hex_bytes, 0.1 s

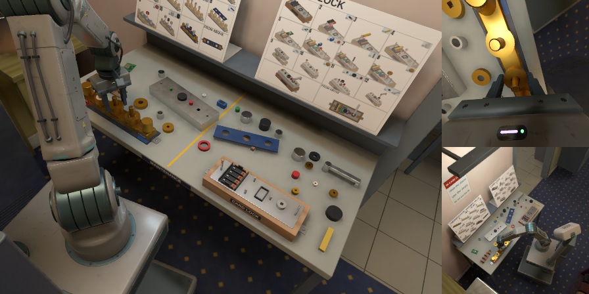R -282 685 765, 0 100 0, -76 0 -65, 49. Base. Camera 745, 8 75 66, 99 -11 0

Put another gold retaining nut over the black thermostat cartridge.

8008008007FF7FDAD7A51800800800
